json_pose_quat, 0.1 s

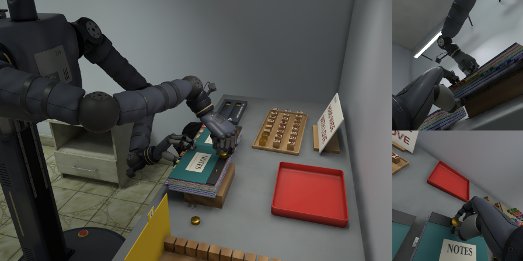R 620 84 891, 0 0 -100, 98 -20 0, 10, tips 16 28 124, 15 63 125, 6 43 72, -9 40 64, -21 39 58. L 501 114 848, 99 2 -17, -17 -1 -99, 34, tips 15 -21 124, 23 -71 125, 7 -71 125, -11 -43 55, -22 -42 51. Base. Camera 846 -816 1433, -29 84 -45, 95 32 -2
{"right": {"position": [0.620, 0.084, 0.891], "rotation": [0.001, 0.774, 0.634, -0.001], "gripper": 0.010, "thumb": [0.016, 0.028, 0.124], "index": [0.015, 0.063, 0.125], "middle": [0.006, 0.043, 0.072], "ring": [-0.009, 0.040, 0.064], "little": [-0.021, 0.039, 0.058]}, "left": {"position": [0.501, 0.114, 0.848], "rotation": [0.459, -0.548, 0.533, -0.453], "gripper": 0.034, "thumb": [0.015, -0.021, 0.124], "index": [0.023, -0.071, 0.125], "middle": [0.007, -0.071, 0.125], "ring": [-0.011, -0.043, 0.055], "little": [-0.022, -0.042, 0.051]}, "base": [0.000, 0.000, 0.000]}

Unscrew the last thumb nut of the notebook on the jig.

{"right": {"rotation": [-0.001, 0.610, 0.792, 0.000], "gripper": 0.000, "thumb": [0.017, 0.046, 0.119], "index": [0.018, 0.047, 0.120], "middle": [0.006, 0.043, 0.069], "ring": [-0.009, 0.040, 0.061], "little": [-0.021, 0.039, 0.056]}, "left": {"position": [0.500, 0.114, 0.848], "rotation": [0.457, -0.550, 0.534, -0.451], "gripper": 0.019, "thumb": [0.020, -0.067, 0.103], "index": [0.021, -0.049, 0.118], "middle": [0.006, -0.051, 0.117], "ring": [-0.010, -0.044, 0.055]}}
